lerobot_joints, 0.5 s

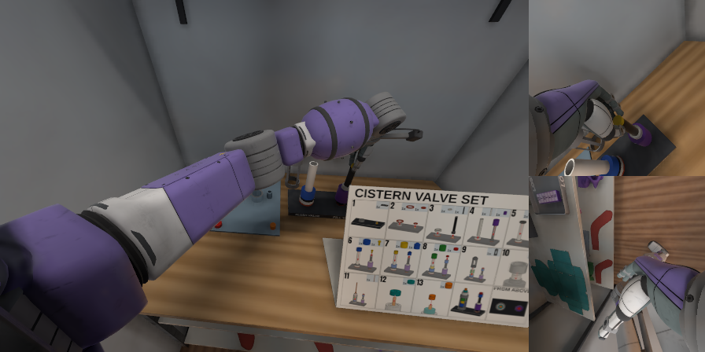R joints -22 30 -9 104 -101 43 -116, 140 -107 677, 11 99 -12, 17 -14 -97, 96, tips 15 -12 123, 21 106 124, 4 106 125, -13 107 122. L joints 105 10 -66 54 38 -81 55, 713 81 1017, 0 2 -100, -96 -29 0, 16, tips 14 -30 124, 24 -61 126, 6 -60 123, -10 -43 56. Torso joints 439. Base. Head 35 37. Camera 154 49 1337, 65 45 -61, 57 -82 0
{"right_j1.pos": -22.0, "right_j2.pos": 29.6, "right_j3.pos": -8.8, "right_j4.pos": 104.4, "right_j5.pos": -100.7, "right_j6.pos": 42.7, "right_j7.pos": -116.3, "right_grip.pos": 100, "right_thumb_x.pos": 15.0, "right_thumb_y.pos": -12.0, "right_thumb_z.pos": 123.1, "right_index_x.pos": 21.1, "right_index_y.pos": 105.7, "right_index_z.pos": 124.2, "right_middle_x.pos": 4.0, "right_middle_y.pos": 106.4, "right_middle_z.pos": 125.3, "right_ring_x.pos": -12.5, "right_ring_y.pos": 106.7, "right_ring_z.pos": 121.6, "left_j1.pos": 105.5, "left_j2.pos": 10.2, "left_j3.pos": -66.3, "left_j4.pos": 53.6, "left_j5.pos": 38.0, "left_j6.pos": -80.7, "left_j7.pos": 55.1, "left_grip.pos": 17, "left_thumb_x.pos": 13.7, "left_thumb_y.pos": -29.6, "left_thumb_z.pos": 124.4, "left_index_x.pos": 23.6, "left_index_y.pos": -61.4, "left_index_z.pos": 125.5, "left_middle_x.pos": 5.9, "left_middle_y.pos": -59.6, "left_middle_z.pos": 123.2, "left_ring_x.pos": -9.9, "left_ring_y.pos": -43.3, "left_ring_z.pos": 56.0, "t1.pos": 439.4, "forward.pos": 0.0, "left.pos": 0.0, "turn_left.pos": 0.0, "pan.pos": 34.9, "tilt.pos": 37.4}

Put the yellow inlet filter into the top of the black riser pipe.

{"right_j1.pos": -22.0, "right_j2.pos": 29.6, "right_j3.pos": -8.8, "right_j4.pos": 104.4, "right_j5.pos": -100.7, "right_j6.pos": 42.7, "right_j7.pos": -116.3, "right_grip.pos": 100, "right_thumb_x.pos": 14.9, "right_thumb_y.pos": -12.0, "right_thumb_z.pos": 123.1, "right_index_x.pos": 21.1, "right_index_y.pos": 105.6, "right_index_z.pos": 124.3, "right_middle_x.pos": 3.9, "right_middle_y.pos": 106.3, "right_middle_z.pos": 125.3, "right_ring_x.pos": -12.6, "right_ring_y.pos": 106.7, "right_ring_z.pos": 121.6, "left_j1.pos": 105.2, "left_j2.pos": 10.2, "left_j3.pos": -66.3, "left_j4.pos": 53.5, "left_j5.pos": 38.1, "left_j6.pos": -80.7, "left_j7.pos": 55.0, "left_grip.pos": 32, "left_thumb_x.pos": 14.6, "left_thumb_y.pos": -24.0, "left_thumb_z.pos": 124.3, "left_index_x.pos": 23.6, "left_index_y.pos": -69.4, "left_index_z.pos": 125.5, "left_middle_x.pos": 6.0, "left_middle_y.pos": -69.7, "left_middle_z.pos": 125.0, "left_ring_x.pos": -9.8, "left_ring_y.pos": -40.8, "left_ring_z.pos": 64.1, "t1.pos": 439.5, "forward.pos": 0.1, "left.pos": -0.1, "turn_left.pos": 0.0, "pan.pos": 34.9, "tilt.pos": 37.4}
